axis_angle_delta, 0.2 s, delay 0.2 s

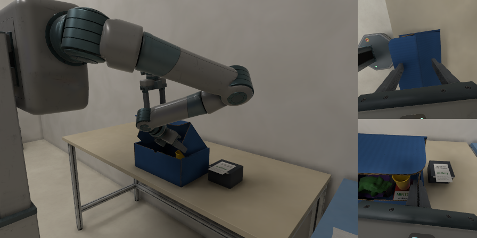R 515 -145 163, 77 -1 -64, -7 -99 -7, 2. L 537 59 295, 8 0 -100, 100 2 8, 87. Base. Camera -210 -812 528, 70 67 -23, 69 -72 0

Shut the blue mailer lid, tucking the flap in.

right position: 0.0 0.0 0.1; rotation: -0.42 0.21 -0.88 0.4; gripper: 0.3
left position: 0.6 0.1 -3.2; rotation: 0.15 -0.99 0.00 1.6; gripper: 7.5
base: 0.0 0.0 0.0
